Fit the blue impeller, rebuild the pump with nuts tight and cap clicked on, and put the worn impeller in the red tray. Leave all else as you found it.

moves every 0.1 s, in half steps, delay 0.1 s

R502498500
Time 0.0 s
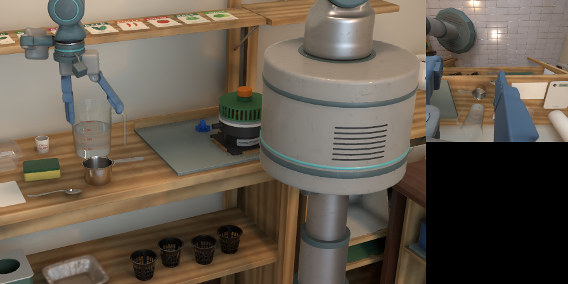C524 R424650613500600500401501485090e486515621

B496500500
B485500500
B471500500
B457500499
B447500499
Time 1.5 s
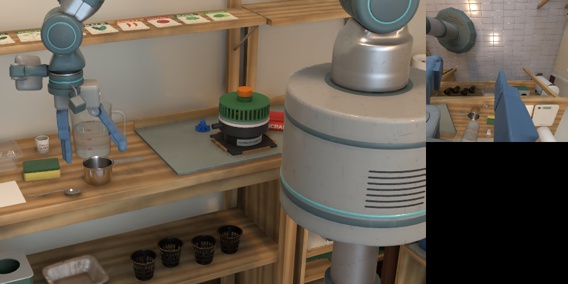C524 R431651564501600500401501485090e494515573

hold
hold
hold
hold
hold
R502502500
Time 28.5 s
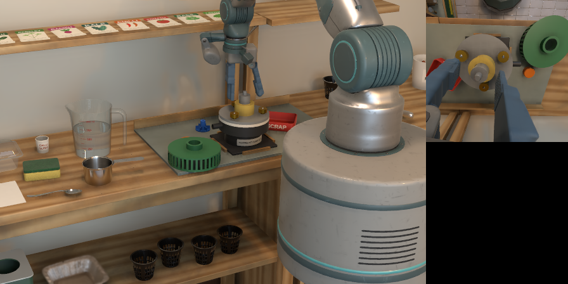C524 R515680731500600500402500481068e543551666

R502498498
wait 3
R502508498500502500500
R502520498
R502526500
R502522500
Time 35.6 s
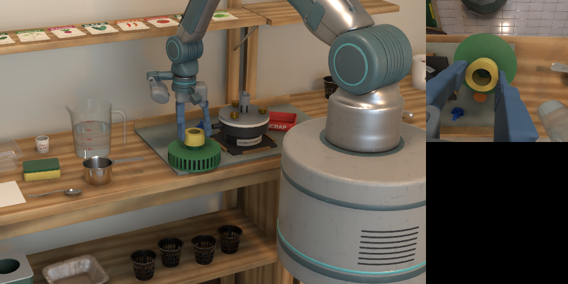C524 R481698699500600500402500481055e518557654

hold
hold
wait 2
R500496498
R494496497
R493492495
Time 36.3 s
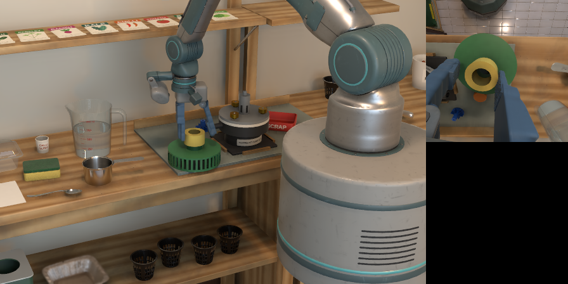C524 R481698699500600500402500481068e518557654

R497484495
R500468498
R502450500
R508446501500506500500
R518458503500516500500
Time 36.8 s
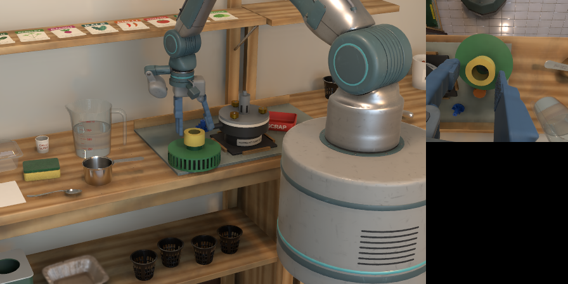C524 R480692698500600500402500481068e519553652

R537476510500532500500
R556488520500554500500
R574492529500574500465
R586494532500586500500
R590494533500590500500
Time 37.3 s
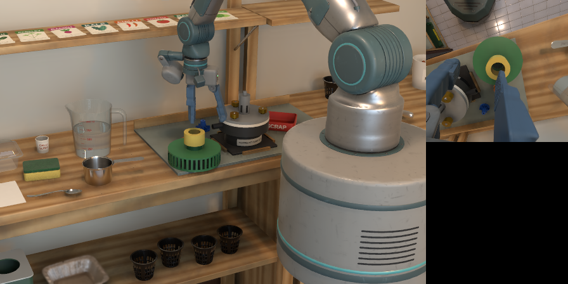C524 R488686702500600500401500512068e526548654

R589492532500590500500
R588492532500590500500
R589494532500590500500
R589494537500592500500
R588494544501592498500
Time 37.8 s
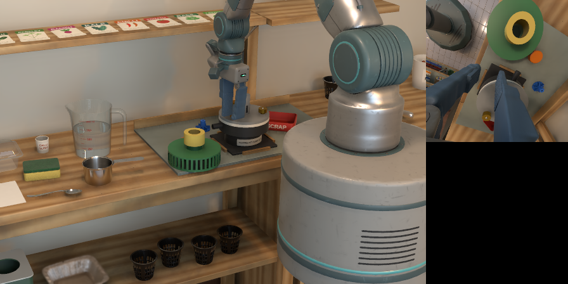C524 R514685711499600500449500586033e539545660

R582494553501588498500
R573496564500582500500
R559496568500572500500
R547496565500560498500
R533496554500546498500
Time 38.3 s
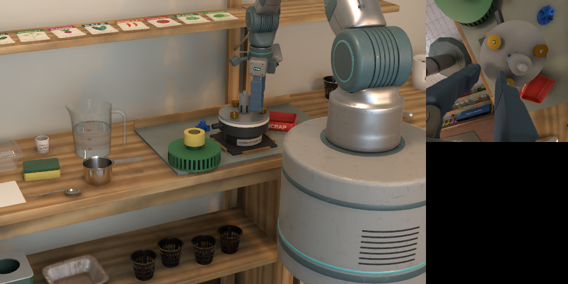C524 R534684726499600500523500597033e552548667

R523498535502530499500
R512496519502516499500
hold
hold
hold
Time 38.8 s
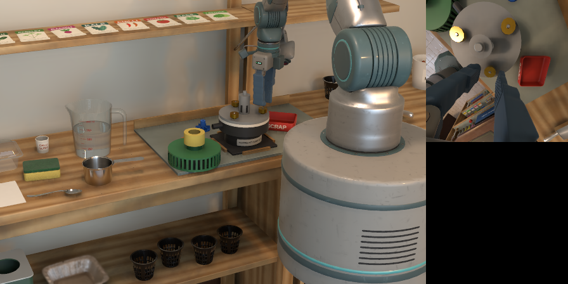C524 R539684735500600500547500588033e555551670

hold
hold
R499498498
hold
hold
R501498497
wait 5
R502506499
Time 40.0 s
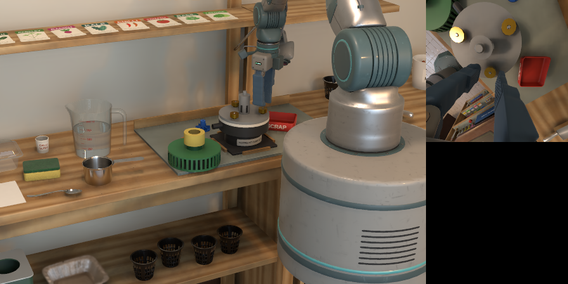C524 R539684735500600500547500588033e555552670

R502516499
R504526498
R504526498
R501520497
R499510498
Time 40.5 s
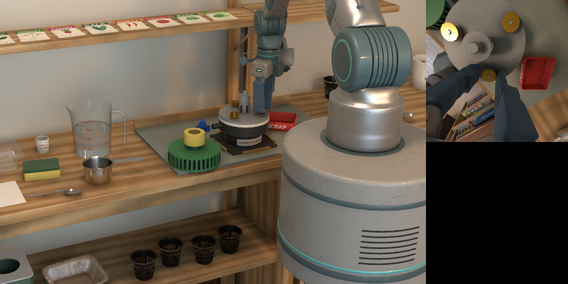C524 R539690735500600500547500588033e554555672

R500502496
R499500494
R499498494
hold
hold
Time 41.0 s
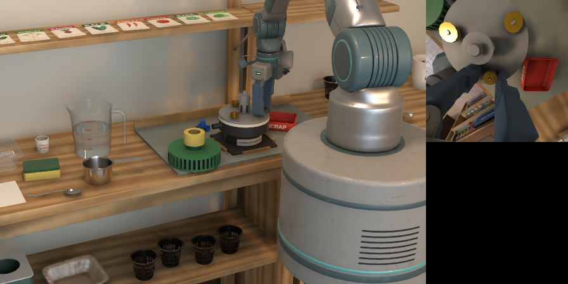C524 R538691735500600500547500588033e554556673

R501498497500500500485
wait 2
R501496497
hold
R501496497498500501493
R501496497498500501504
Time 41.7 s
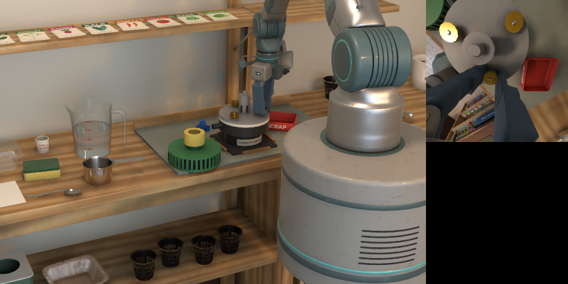C524 R538691734500600500547500588024e554556672

hold
hold
hold
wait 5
R496496497500450500500
R492496498500402500500
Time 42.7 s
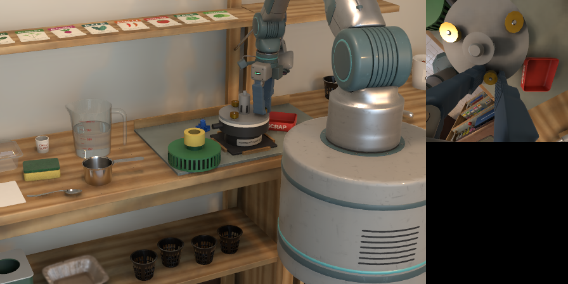C524 R538691734500600500544500590024e554556672

R490494495500380500500
R489494494500378500500
R491494491500378500500
R493494489500378500500
R493494487500378500500
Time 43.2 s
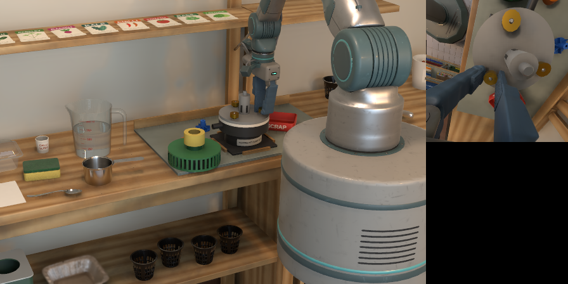C524 R535691734501600500451500587024e552556672

R496494486500378500500
R498494484500378500500
R502496484499376498500
R505496483500378498504
R507496484500378498500
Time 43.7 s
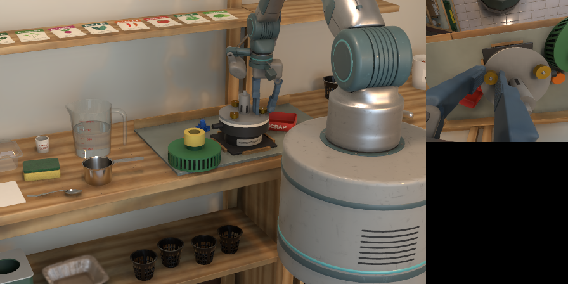C524 R534691731500600500401500484023e551554671

R510496486499378498500
R511496488499378497500
R513496491500378497500
R514496492500378497500
R515496495501380497500
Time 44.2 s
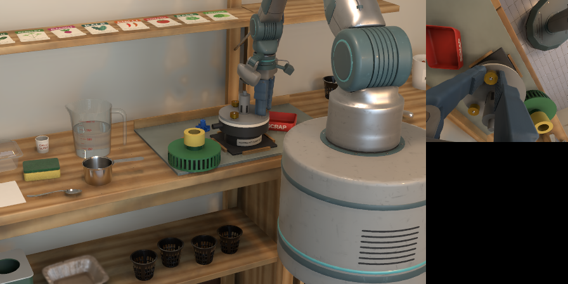C524 R536691729499600500470500405023e552553670

R514496497502388498500
R510496498502428498500
R507496497502472499500
hold
hold
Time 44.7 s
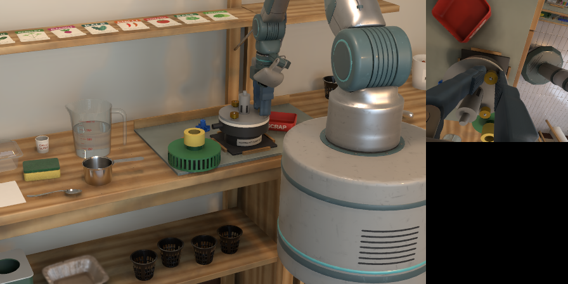C524 R538691729500600500534500406023e553552670

R503496499500500500500
hold
hold
hold
R503498499
hold
hold
hold
R503498499500500500510
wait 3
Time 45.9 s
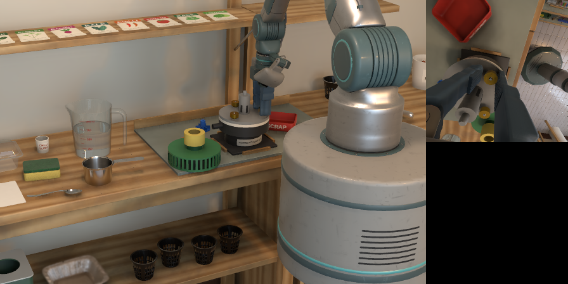C524 R538691729500600500535500406033e553553671

hold
R498496495502532501500
R493496491500580500500
R488496492500610500500
R486496499500620500500
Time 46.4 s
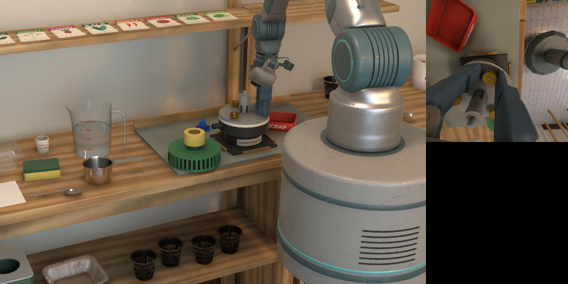C524 R537691728500600500498500400033e553552670

R488496503500622500500
R489498506501622502500
R491498508501620502500
R493498510499620501500
R497498512499620502500
